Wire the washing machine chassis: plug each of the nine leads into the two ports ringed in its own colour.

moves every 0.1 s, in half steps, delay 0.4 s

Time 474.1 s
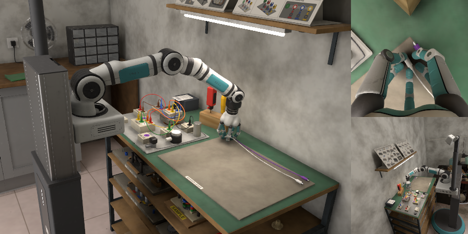C523 R571699665495598517552517417028t500478647i523491648m513518647r487518646l479493646e494589615

R493500502t500499500i493503498m497495499r503496500l504501500
R493500502i493502499m497495499r503496500l504501500
Rt500498500i494502500m497496500r503496500l504501500
R497498501m500501500r500500499l504501500
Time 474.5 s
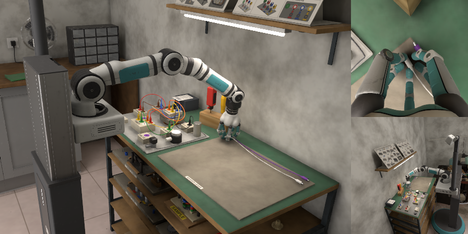C523 R571699666494598517552517417024t500479646i520493648m511516647r488516646l481494646e494589615

R497496501i495502500r500501500l505502500
R498494499i498501499l505502500
R499490497t500507497i488504493m492489494r508490494l511503494
R499488497t500521488i470509476m481474478r519474478l528508477
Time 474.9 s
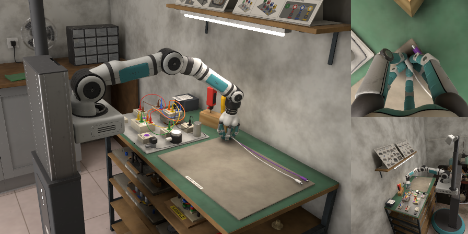C523 R570699666494598516552517417019t500478646i513496647m509512647r490513647l485495647e493589615

R499486497t500531478i458513457m474465460r526465460l540512458
R499484497t500526480i457514452m475467458r524467460l541514455
R499476497m477469461r522470463l540513456
R499470497m478469463r521470465l540512457
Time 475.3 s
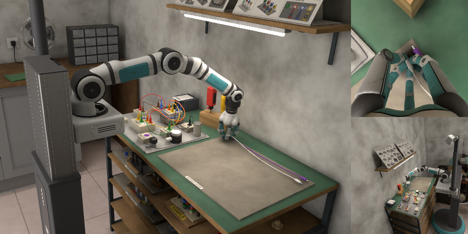C523 R570698667494598516552517417015t500481645i511497647m508510646r492511646l488496647e493589615

R498462499i458514454
R498460499
R499474497
R499490497
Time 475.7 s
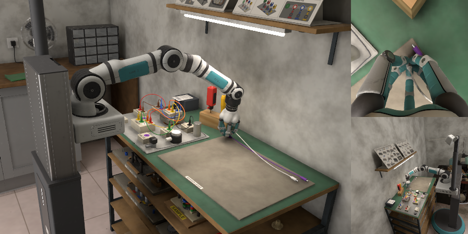C523 R570695666494598517552517417004t500486642i510497646m505507643r495507643l489497645e493586615

hold
hold
R499460497499498497500
R496420499499496497500
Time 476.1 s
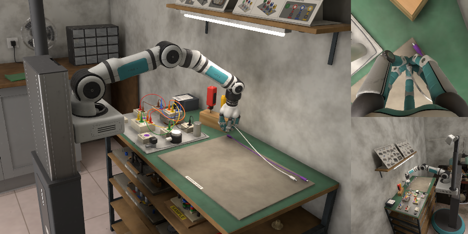C523 R570689666494598517552517417004t500486642i510497646m505506643r495507643l489497645e492582615

R483390501497492495500
R461388502496490492500
R434398508495488490500t500523482i458513453r520471466l540511457
R408420513493486489500
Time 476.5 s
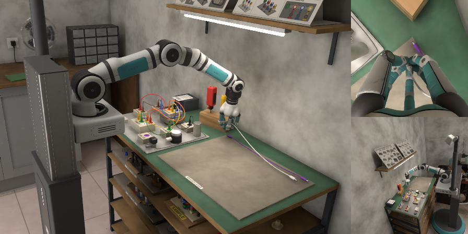C523 R570684667495599516553516417004t500486642i510497646m505507643r495507643l489497645e491580615

R388448517492486491500
R379470518492486491500
R375488517491484489500
R373496516491482489500
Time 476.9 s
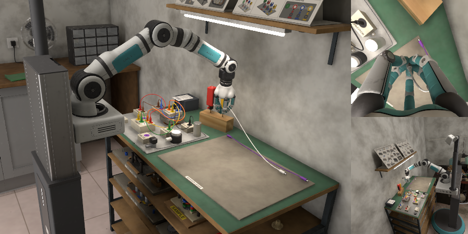C523 R560662668500599513561510421004t500486642i510497646m505506643r495507643l489497645e482560613

R373498516491482489500
R373498516489482488500i458514452r520471467l540511458
R373498516488482490500
R372498518488484490500
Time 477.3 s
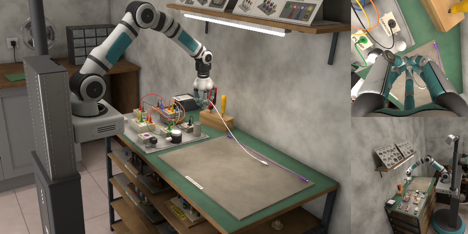C523 R535657672508599507569500428004t500486642i510497646m505506643r495507643l489497645e464542613

R373498516490484491500
R373498516490484491500
R375502517490484493500
R375508517488484492500
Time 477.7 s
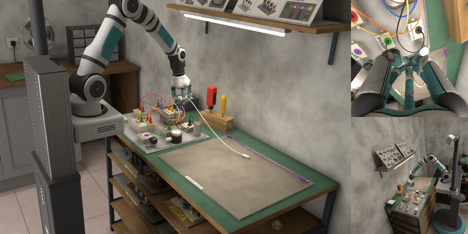C523 R508657676516599501578488438004t500486642i510497646m505506643r495507643l489496645e448533613

R379526516490486493500
R393544514491488495500i457513451m479469463l540511457
R429572507493490496500
R468590502495492496500
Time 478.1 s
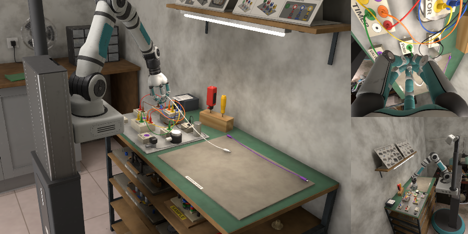C523 R481657680523597496583478449004t500486642i510497646m505506643r495507643l489496645e435528614

R492586499496494499500
R498564499t500525481i458514454m477469461r522470463l540513458
R499532497
R499510496500500500500
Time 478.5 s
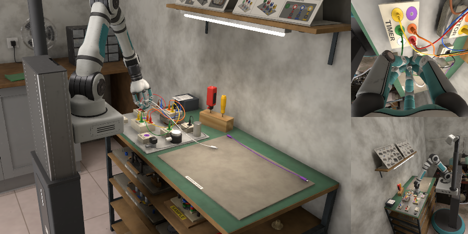C523 R462669682529595491586470458004t500486642i510497646m505506643r495507643l489496645e428531621

hold
hold
R501506498504500501500
R501514498508500502500
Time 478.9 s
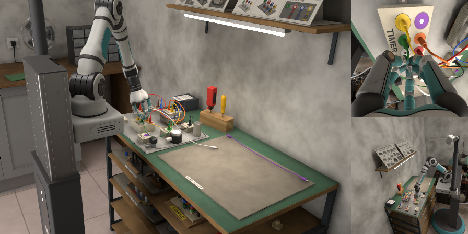C523 R462681682529595491587469461004t500486642i510497646m505506643r495507643l489497645e429538631

R501514498
R498510499
R498510499
R499510497
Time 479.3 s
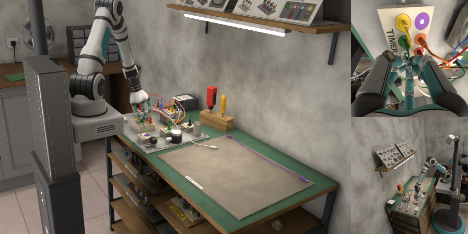C523 R462682682529595492587470460004t500486642i510497646m505507643r495507643l489497645e429538631

R501512498
R501516496
R501522496
R501530496
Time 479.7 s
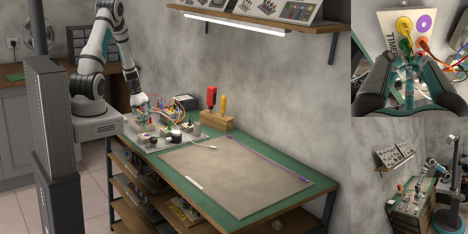C523 R462685683528596493587471460004t500486642i510497646m505507643r495507642l489497645e430539633

R503530497t500524481l540508458
R503528497
R503528497
R503524497
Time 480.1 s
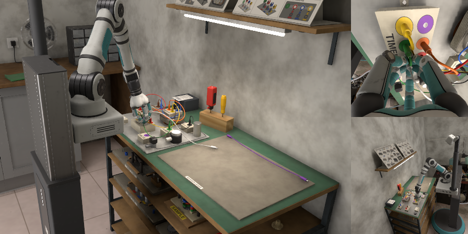C523 R462686682528596494587471460004t500487642i509497646m505507643r495507642l489500645e431540634

R503512499
R501502498
R501500498
hold
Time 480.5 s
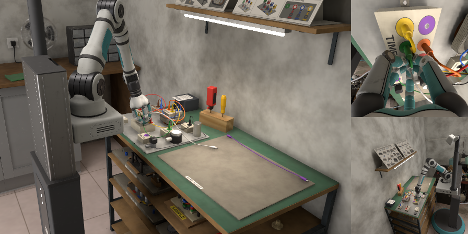C523 R462688682529596494587472459004t500488641i509498645m505507643r495508642l489500644e431541635

hold
R501498498
R500494500
hold
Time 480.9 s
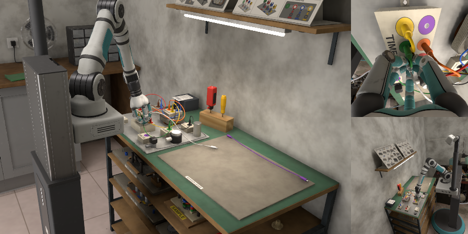C523 R462687682528596493587472460004t500487641i509497646m505507643r495507642l489499644e431541634

hold
Rt500522484i461512460m479472466r520472468l537509464
Rt500511494i478507481m488485485r511485486l522504483
Rt500497502i501500497m502503500r498503500l500497498
Rt500492504i511497501m507511503r492510504l491495502
Rt500492504i512496501r492511504l490494502
Rt500492505i510497502r494507504l491495503
R497496497t500492504i504499501r498503501l496498501
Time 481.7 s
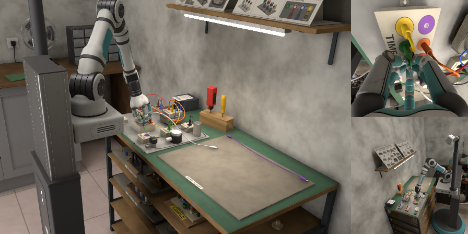C523 R462687682528596493587472460005t500486642i510497646m505507643r495508643l488498645e431541634

R494492498t500492504i502500501
R492478498t500492504l500501500
R495456496
R499426497t500497501
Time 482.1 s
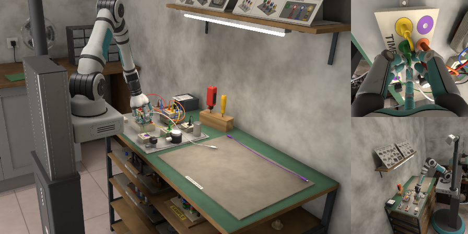C523 R462686683528596493587472460024t500482645i519493646m512517646r487517647l480493646e431540634

R501400498501500503500t500502499l501500500
R519394487503502505500t500504498
R547408471502502507500t500505498
R579436456503502511500
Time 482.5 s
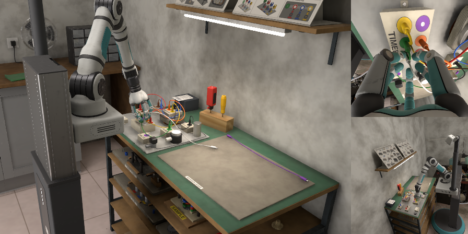C523 R461680683528596493587471460030t500474649i521493647m512517646r488517646l479493647e429537631

R601464446505504512500
R614484440506504514500
R614494438506504514500
R614498438506504514500
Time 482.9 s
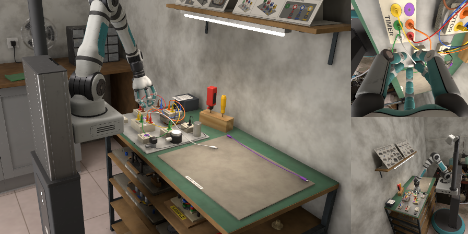C523 R467660679524597495588476459027t500478647i521493647m512517646r488517646l479493647e428528616

R614498438506504514500
R614498438506502514500
R614498438506502514500
R614504438506504514500
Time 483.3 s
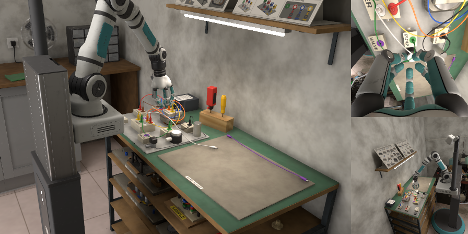C523 R491657667513599499588488455027t500478647i521493647m512517646r488517646l480493647e437526607

R612510437505504516500
R607528440504504514500
R599550446504502514500
R577578457505502512500
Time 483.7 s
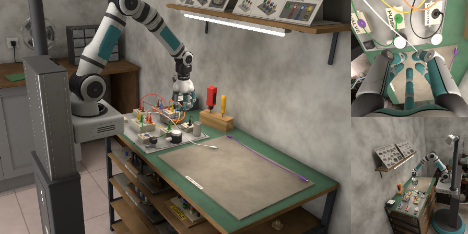C523 R515657655501600504588501453027t500478647i521493647m512517646r488517646l480493647e450529604

R552602470503502509500
R529606482502502507500
R511592493503502505500
R501562498
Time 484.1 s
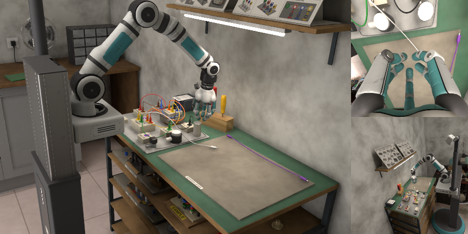C523 R537665643489599507586513451027t500478647i521493647m512517646r488517646l480493647e468540603

R496528499
hold
hold
hold
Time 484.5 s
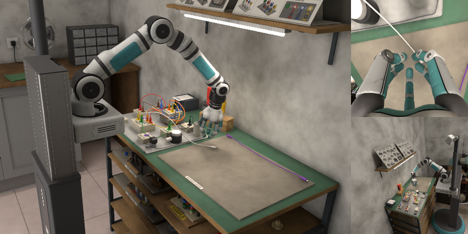C523 R543686640484598509585519450027t500478647i521493647m512517646r488517646l480493647e482555605

R489498509
R480498517500498500500
R484498512
R495498503500498500500
